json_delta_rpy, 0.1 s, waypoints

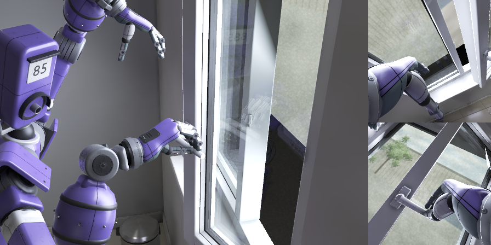R 472 -320 1382, 78 20 -59, 58 14 81, 2, tips 14 39 124, 21 56 125, 4 56 125, -12 56 122. L 418 -3 1519, 0 0 -100, -100 0 0, 96, tips 15 12 123, 21 -106 124, 4 -106 125, -13 -107 122. Camera 265 -1039 1799, 24 87 -43, 96 -26 -1

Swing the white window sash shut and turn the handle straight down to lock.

{"right": {"position": {"x": 70.9, "y": 32.2, "z": 0.0}, "rotation": {"roll": 1.2, "pitch": -3.7, "yaw": -4.8}, "grip": 0.04, "thumb": {"thumb_x": 1.1, "thumb_y": -1.9, "thumb_z": 0.1}, "index": {"index_x": 0.1, "index_y": 0.7, "index_z": -0.2}, "middle": {"middle_x": 0.0, "middle_y": 0.3, "middle_z": 0.0}, "ring": {"ring_x": 0.0, "ring_y": -0.1, "ring_z": 0.0}}, "left": {"position": {"x": 2.0, "y": 0.6, "z": -0.6}, "rotation": {"roll": 0.0, "pitch": 0.1, "yaw": 0.0}}}
